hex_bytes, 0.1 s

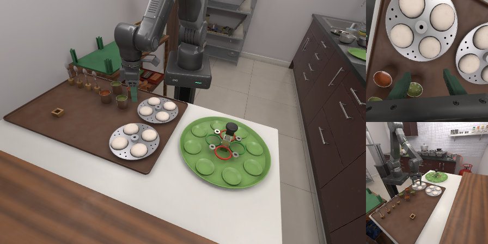R -152 450 642, 1 100 0, 13 0 -99, 64. Base. Camera 552, 7 67 74, 100 -10 0

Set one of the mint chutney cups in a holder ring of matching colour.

73478B8387FD80C8AB6BA800800800
